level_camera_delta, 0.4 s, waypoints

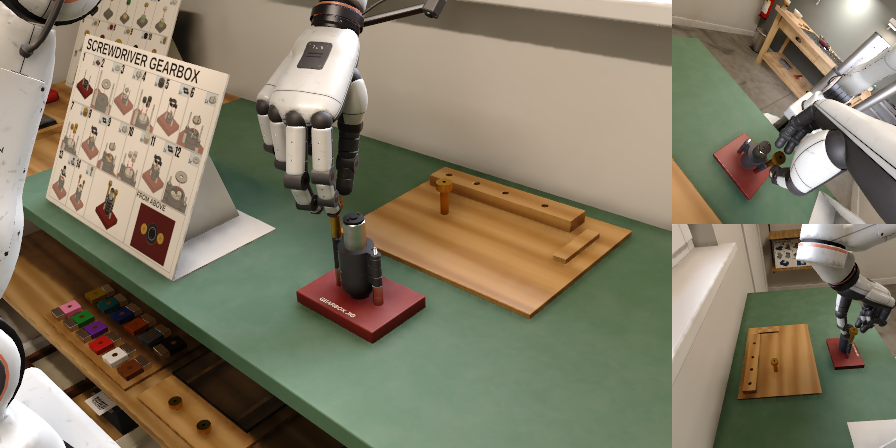R -37 409 823, -1 100 -1, -45 -1 -89, 33, tips 22 40 176, 33 94 178, 9 94 178, -14 57 92, -31 57 83. Base. Camera 566, -4 49 87, 100 8 0

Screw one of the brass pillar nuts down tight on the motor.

R498499499500422500499t500501500i500500500m500500500r500500501l500499502
